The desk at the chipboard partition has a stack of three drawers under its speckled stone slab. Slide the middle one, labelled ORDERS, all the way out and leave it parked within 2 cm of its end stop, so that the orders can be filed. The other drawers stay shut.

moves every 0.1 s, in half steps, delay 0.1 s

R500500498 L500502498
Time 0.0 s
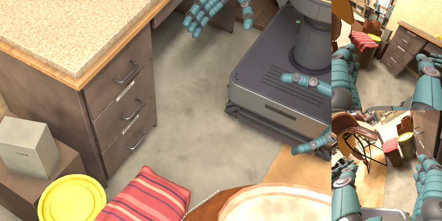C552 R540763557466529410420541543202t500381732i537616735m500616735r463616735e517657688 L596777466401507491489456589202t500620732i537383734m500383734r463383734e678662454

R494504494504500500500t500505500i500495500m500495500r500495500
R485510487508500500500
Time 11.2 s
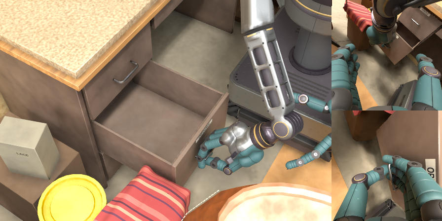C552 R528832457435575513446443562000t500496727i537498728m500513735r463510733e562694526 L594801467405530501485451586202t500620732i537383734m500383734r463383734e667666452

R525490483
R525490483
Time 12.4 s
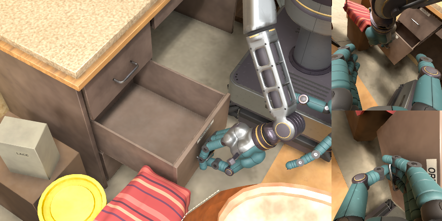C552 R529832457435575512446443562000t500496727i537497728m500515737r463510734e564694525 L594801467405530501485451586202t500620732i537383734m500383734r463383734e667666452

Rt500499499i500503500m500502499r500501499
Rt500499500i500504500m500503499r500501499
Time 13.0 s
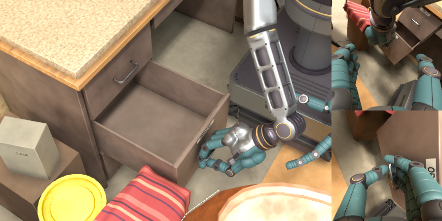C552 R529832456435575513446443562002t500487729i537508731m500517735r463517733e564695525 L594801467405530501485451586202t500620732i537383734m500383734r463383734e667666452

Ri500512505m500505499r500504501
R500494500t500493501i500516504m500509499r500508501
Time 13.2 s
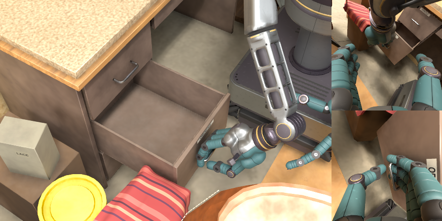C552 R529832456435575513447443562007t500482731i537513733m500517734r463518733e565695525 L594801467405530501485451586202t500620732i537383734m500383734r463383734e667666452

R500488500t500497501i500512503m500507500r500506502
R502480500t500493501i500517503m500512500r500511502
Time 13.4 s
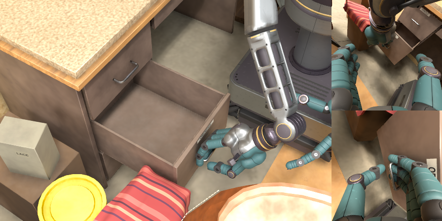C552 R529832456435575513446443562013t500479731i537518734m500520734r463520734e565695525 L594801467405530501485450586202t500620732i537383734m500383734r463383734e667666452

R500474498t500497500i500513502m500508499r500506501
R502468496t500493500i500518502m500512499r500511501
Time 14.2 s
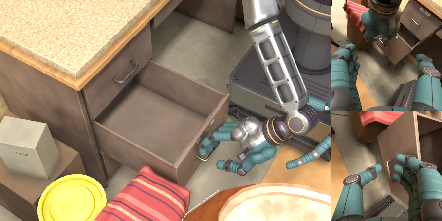C552 R536818451435575512446443562041t500467732i537543735m500537734r463534735e560686522 L594801467405530501485451586202t500620732i537383734m500383734r463383734e667666452

R543472472t500495500i500493499m500499500r500502500
R533478478t500492500i500501500m500505500r500506500
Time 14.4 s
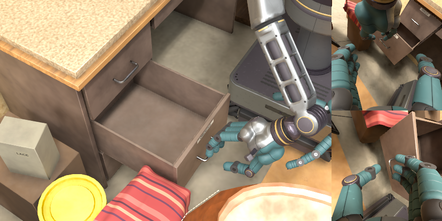C552 R541814448435575513446443562045t500463732i537539735m500536734r463535735e563684520 L594801467405530501485451586202t500620732i537383734m500383734r463383734e667666452

R521486485t500489500i500507500m500509500r500510500
R511494489t500491500m500509500
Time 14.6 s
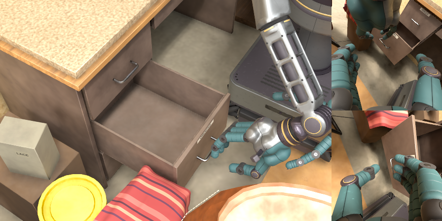C552 R544811446435575513447443562051t500459732i537539735m500538734r463538735e566683518 L594801467405530501485451586202t500620732i537383734m500383734r463383734e667666452

hold
hold
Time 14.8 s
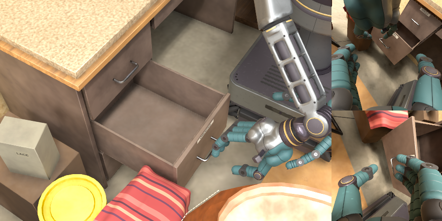C552 R545811446435575513447443562063t500453732i537545735m500545734r463545735e567682517 L594801467405530501485451586202t500620732i537383734m500383734r463383734e667666452

hold
hold
hold
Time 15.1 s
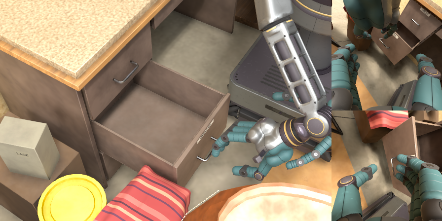C552 R545811446435575513447443562066t500452732i537545735m500546734r463546735e567682517 L594801467405530501485451586202t500620732i537383734m500383734r463383734e667666452

R502502498
R500504498
hold
R500502496
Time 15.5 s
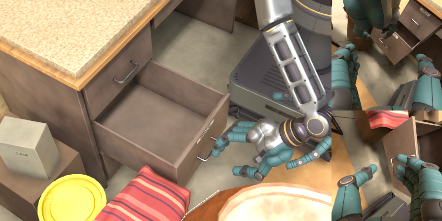C552 R545811446435575513447443562066t500452732i537545735m500546734r463546735e567682517 L594801467405530501485451586202t500620732i537383734m500383734r463383734e667666452

hold
hold
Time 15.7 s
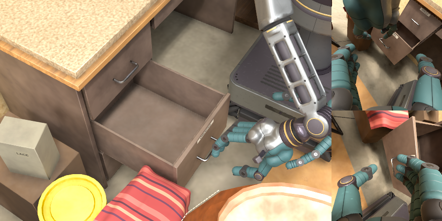C552 R545811445435575513447443562066t500452732i537545735m500546734r463546735e568682517 L594801467405530501485451586202t500620732i537383734m500383734r463383734e667666452

hold
hold
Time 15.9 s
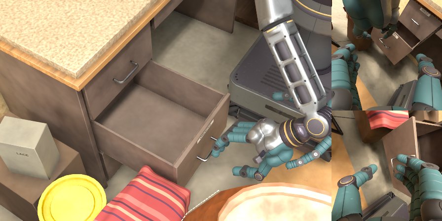C552 R545811445435575513447443562066t500452732i537545735m500546734r463546735e568682517 L594801467405530501485451586202t500620732i537383734m500383734r463383734e667666452

hold
hold
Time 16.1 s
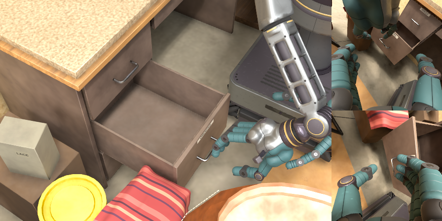C552 R545811445435575513447443562066t500452732i537545735m500546734r463546735e568682517 L594801467405530501485451586202t500620732i537383734m500383734r463383734e667666452

hold
hold
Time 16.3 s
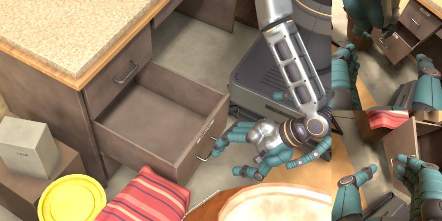C552 R545811445435575513447443562066t500452732i537545735m500546734r463546735e568682517 L594801467405530501485451586202t500620732i537383734m500383734r463383734e667666452

hold
hold
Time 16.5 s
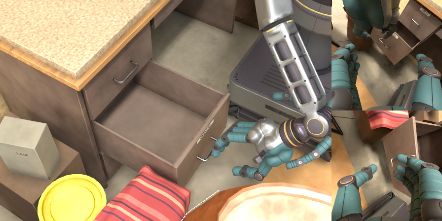C552 R545811445435575513447443562066t500452732i537545735m500546734r463546735e568682517 L594801467405530501485451586202t500620732i537383734m500383734r463383734e667666452

done
